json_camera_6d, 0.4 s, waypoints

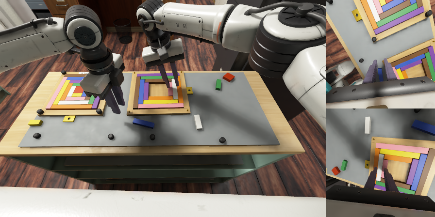R 38 -103 567, 26 55 79, -96 16 21, 26. L -153 -7 481, 0 58 82, 26 -79 56, 26. Base. Head 2 55. Camera 462, 0 -58 -82
{"right": {"position": [0.038, -0.103, 0.567], "rotation": [0.007, 0.820, -0.573, -0.965, 0.157, 0.212], "gripper": 0.026}, "left": {"position": [-0.153, -0.007, 0.481], "rotation": [-0.965, -0.218, 0.149, 0.264, -0.788, 0.556], "gripper": 0.026}, "base": [0.000, 0.000, 0.000], "head": [0.030, 0.958]}

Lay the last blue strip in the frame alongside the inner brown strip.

{"right": {"position": [0.198, -0.129, 0.573], "rotation": [-0.191, 0.813, -0.550, -0.979, -0.113, 0.172], "gripper": 0.026}, "left": {"position": [-0.077, 0.027, 0.472], "rotation": [-0.962, -0.220, 0.160, 0.272, -0.788, 0.553], "gripper": 0.026}, "base": [0.000, 0.000, 0.000], "head": [0.030, 0.958]}
